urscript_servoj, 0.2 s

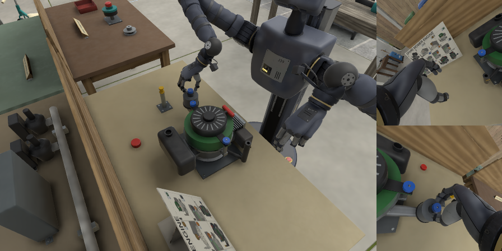R joints 134 43 -123 132 78 -83 113, 448 -198 946, 0 0 -100, 87 -49 0, 33, tips 15 23 124, 24 71 125, 7 71 125, -10 40 66, -21 39 59. L joints 110 71 -73 119 86 -93 47, 461 299 1073, 0 0 -100, -100 1 0, 63, tips 15 -8 124, 24 -85 125, 6 -85 125, -10 -40 66, -21 -39 60. Torso joints 569. Base. Camera 932 451 1639, -37 -53 -76, -78 62 -4
servoj([2.3407, 0.7579, -2.1487, 2.3063, 1.3615, -1.4514, 1.9743]) # right
rq_move(167) # right
set_thumb([0.015, 0.023, 0.124]) # right
set_index([0.024, 0.071, 0.125]) # right
set_middle([0.007, 0.071, 0.125]) # right
set_ring([-0.010, 0.040, 0.066]) # right
set_little([-0.021, 0.039, 0.059]) # right
servoj([1.9259, 1.2329, -1.2804, 2.0736, 1.5045, -1.6259, 0.8170]) # left
rq_move(89) # left
set_thumb([0.015, -0.008, 0.124]) # left
set_index([0.024, -0.085, 0.125]) # left
set_middle([0.006, -0.085, 0.125]) # left
set_ring([-0.010, -0.040, 0.066]) # left
set_little([-0.021, -0.039, 0.060]) # left
set_torso([0.569])
set_base([0.000, 0.000, 0.0000])

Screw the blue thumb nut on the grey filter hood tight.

servoj([2.3557, 0.9573, -2.1658, 2.3549, 1.2709, -1.2171, 1.4865]) # right
rq_move(166) # right
set_middle([0.006, 0.071, 0.125]) # right
set_ring([-0.010, 0.040, 0.065]) # right
servoj([1.9261, 1.2323, -1.2807, 2.0736, 1.5037, -1.6268, 0.8174]) # left
set_index([0.024, -0.086, 0.125]) # left
set_middle([0.006, -0.086, 0.125]) # left
set_little([-0.021, -0.039, 0.059]) # left
set_base([0.000, 0.000, 0.0001])
